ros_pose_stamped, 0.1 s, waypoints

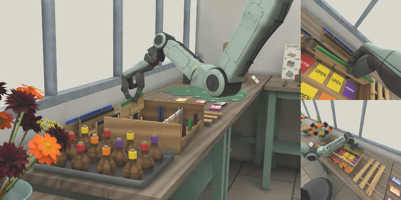R 693 -162 139, 1 0 -100, 98 21 1, 1, tips 19 45 148, 30 65 151, 8 66 150, -13 50 71. Base. Camera -230 1217 467, 51 -84 -20, -85 -52 1
pose: {position: {x: 0.6925, y: -0.1623, z: 0.1393}, orientation: {x: 0.630, y: 0.776, z: 0.002, w: 0.001}}
gripper: {position: 0.0014}
thumb: {thumb_x: 0.0193, thumb_y: 0.0452, thumb_z: 0.1484}
index: {index_x: 0.0304, index_y: 0.0652, index_z: 0.1506}
middle: {middle_x: 0.0076, middle_y: 0.0661, middle_z: 0.1498}
ring: {ring_x: -0.0132, ring_y: 0.0495, ring_z: 0.0711}
base: {forward: 0.0000, left: 0.0000, turn_left: 0.000}

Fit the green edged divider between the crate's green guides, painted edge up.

pose: {position: {x: 0.6885, y: -0.1753, z: 0.1826}, orientation: {x: 0.631, y: 0.776, z: 0.002, w: 0.004}}
gripper: {position: 0.0004}
thumb: {thumb_x: 0.0207, thumb_y: 0.0559, thumb_z: 0.1448}
index: {index_x: 0.0290, index_y: 0.0587, index_z: 0.1483}
middle: {middle_x: 0.0078, middle_y: 0.0621, middle_z: 0.1476}
ring: {ring_x: -0.0132, ring_y: 0.0499, ring_z: 0.0692}
